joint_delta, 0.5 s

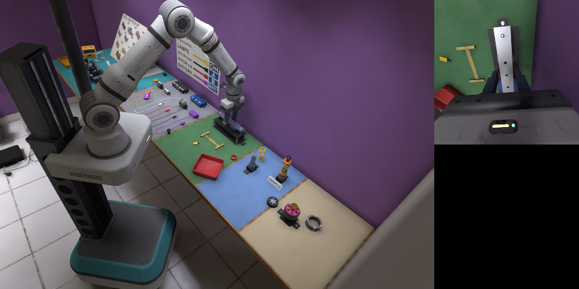R joints -37 42 99 -1 39 81, 507 336 86, 0 -1 -100, 68 73 0, 37. Torso joints 532. Base. Camera 527 -692 853, -5 74 -67, 99 13 7

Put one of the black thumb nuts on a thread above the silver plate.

R501397584500519499500 B500500500
